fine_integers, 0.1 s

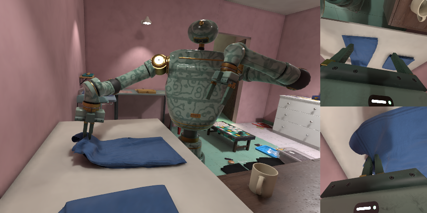R 469 -493 921, 7 -13 -99, -48 86 -15, 8. L 380 41 1113, 11 -29 -95, 94 33 1, 110. Base. Camera 1103 -141 1227, -97 -7 -22, -9 99 7
46899,-49268,92119,-7794,30024,-2213,834,37956,4122,111343,16628,23415,-2549,11000,0,0,0

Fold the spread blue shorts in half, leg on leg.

46399,-48407,93557,-7757,29887,-2786,652,37960,4130,111333,16626,23413,-2548,11000,-15,-5,0
